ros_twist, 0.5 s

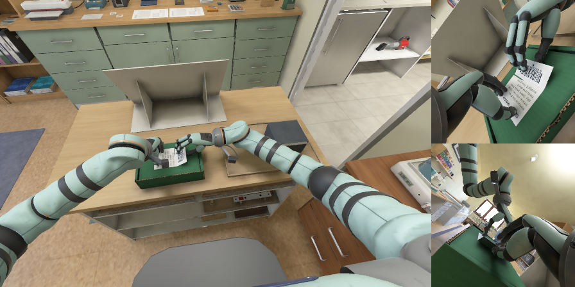R 447 50 950, -7 76 -65, 4 65 76, 17, tips 12 23 104, 17 52 105, 4 52 105. L 450 128 936, 3 0 -100, -99 14 -3, 35, tips 13 -15 104, 18 -63 105, 4 -63 105. Base. Head -8 50. Camera 91 -10 1451, 60 -9 -79, -14 -99 1

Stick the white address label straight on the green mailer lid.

right_twist: {linear: {x: 0.003, y: -0.039, z: 0.001}, angular: {x: 0.00, y: 0.00, z: 0.00}}
right_gripper: {position: 0.018}
right_thumb: {thumb_x: 0.000, thumb_y: 0.000, thumb_z: 0.000}
right_index: {index_x: 0.002, index_y: 0.000, index_z: 0.000}
right_middle: {middle_x: 0.000, middle_y: 0.002, middle_z: 0.001}
left_twist: {linear: {x: 0.000, y: 0.001, z: 0.000}, angular: {x: 0.00, y: 0.00, z: 0.00}}
left_gripper: {position: 0.039}
left_thumb: {thumb_x: 0.000, thumb_y: 0.002, thumb_z: 0.001}
left_index: {index_x: 0.000, index_y: 0.000, index_z: 0.000}
left_middle: {middle_x: 0.000, middle_y: -0.002, middle_z: 0.001}
cmd_vel: {linear: {x: 0.000, y: 0.000}, angular: {z: 0.000}}
head: {pan: 0.00, tilt: 0.00}
